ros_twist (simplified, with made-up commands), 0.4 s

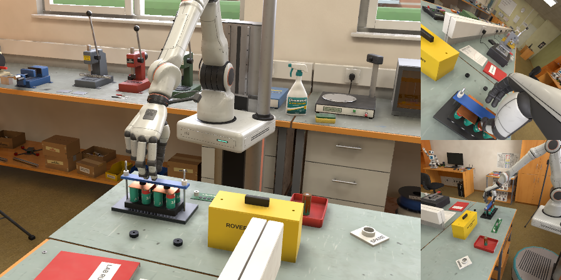R 624 123 133, 1 -1 -100, 97 25 1, 38, tips 21 37 176, 34 96 177, 9 97 178, -14 57 94, -31 55 85. Base. Camera 1650 927 686, -81 -48 -33, -52 85 2

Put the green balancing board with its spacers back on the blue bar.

twist: {linear: {x: -0.017, y: 0.015, z: 0.104}, angular: {x: 0.00, y: 0.00, z: 0.00}}
gripper: {position: 0.028}
thumb: {thumb_x: 0.000, thumb_y: 0.014, thumb_z: 0.000}
index: {index_x: 0.000, index_y: -0.011, index_z: 0.000}
middle: {middle_x: 0.000, middle_y: -0.018, middle_z: 0.000}
ring: {ring_x: 0.000, ring_y: 0.000, ring_z: 0.000}
little: {little_x: 0.000, little_y: 0.000, little_z: 0.000}
cmd_vel: {linear: {x: 0.000, y: 0.000}, angular: {z: 0.000}}
